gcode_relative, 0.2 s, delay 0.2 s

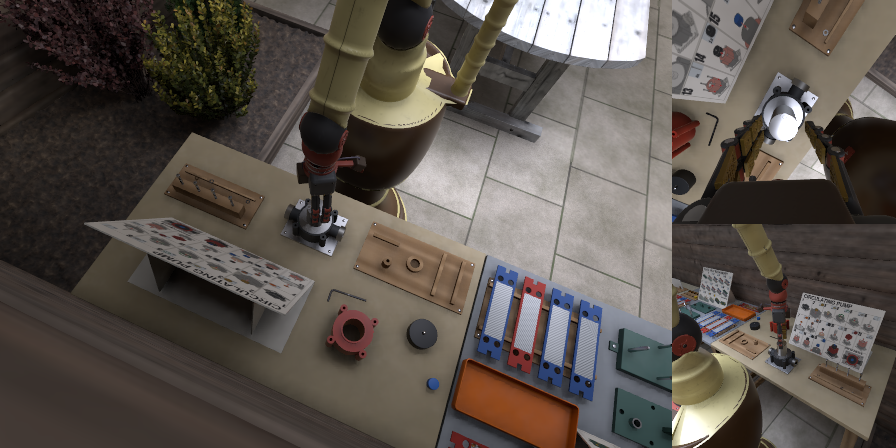R 424 -24 939, 0 0 -100, -83 -55 0, 68. Base. Camera 827 124 1756, -41 -9 -91, -39 92 8

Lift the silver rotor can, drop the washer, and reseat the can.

G91 G1 X-0.1 Y-0.3 Z-3.1 A-0.1 B0.1 C0.0 S38.0
